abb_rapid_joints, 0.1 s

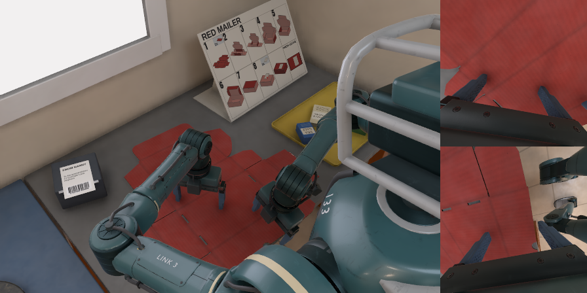R joints 73 21 -96 128 -122 95 18, 304 -28 16, 23 0 -97, -97 1 -23, 100. L joints 76 23 -87 88 77 -88 14, 475 68 15, 0 0 -100, -78 -63 0, 108. Torso joints 292. Base. Camera -74 416 836, 57 -44 -69, -61 -79 -1
T_ROB_R: MoveAbsJ [73.4,20.5,-95.7,128.1,-121.9,94.6,18.4], vmax, fine, tool0;
T_ROB_R: g_MoveTo 99.6;
T_ROB_L: MoveAbsJ [76.1,23.0,-86.6,88.4,77.4,-87.6,14.3], vmax, fine, tool0;
T_ROB_L: g_MoveTo 108.0;
Set_torso [292.4];
Set_base [0.0,0.0,0.0];

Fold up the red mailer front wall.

T_ROB_R: MoveAbsJ [73.8,21.0,-95.2,126.7,-121.2,93.8,16.6], vmax, fine, tool0;
T_ROB_L: MoveAbsJ [74.8,22.5,-88.0,87.4,75.6,-86.0,14.4], vmax, fine, tool0;
T_ROB_L: g_MoveTo 108.4;
Set_torso [291.1];
